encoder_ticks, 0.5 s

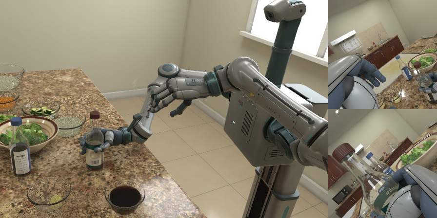R joints 89 38 69 100 -44 53 13, 670 18 96, 50 86 -3, 86 -50 10, 30, tips 15 24 120, 21 73 122, 4 65 120, -13 66 118, -28 76 108. L joints 150 72 69 131 62 74 -138, 479 142 296, 39 -23 -89, -91 7 -41, 49, tips 15 -15 122, 21 -80 123, 4 -80 122, -12 -80 120, -28 -82 106. Torso joints 770. Camera 700 847 658, -27 -85 -44, -96 25 11
3063,2476,2834,3184,1546,2654,2193,30,15,24,120,21,73,122,4,65,120,-13,66,118,-28,76,108,3760,2871,2839,3535,2751,2889,483,49,15,-15,122,21,-80,123,4,-80,122,-12,-80,120,-28,-82,106,770

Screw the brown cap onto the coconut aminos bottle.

3060,2474,2832,3182,1542,2656,2194,15,16,46,114,21,58,120,4,64,120,-13,64,118,-26,71,107,3760,2871,2838,3535,2751,2889,483,50,15,-15,122,21,-80,123,4,-80,122,-12,-81,120,-27,-82,106,770
